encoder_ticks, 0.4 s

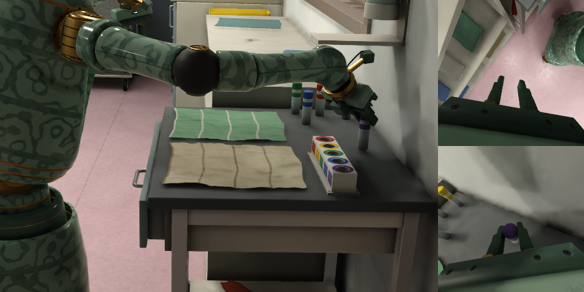R joints 96 72 -78 76 -98 48 -24, 697 -515 861, 73 14 -66, 18 -98 0, 26. L joints 110 52 -68 137 -130 132 -53, 422 198 921, 17 0 -99, -99 0 -17, 30. Torso joints 152. Base. Camera -284 -1596 1258, 46 83 -32, 88 -48 3
3140,2869,1160,2908,937,2595,1777,26,3298,2641,1274,3606,565,3546,1441,30,152,0,0,2048

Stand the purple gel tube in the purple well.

3208,2921,1171,2967,840,2687,1862,24,3298,2641,1274,3606,565,3546,1441,30,152,0,0,2048
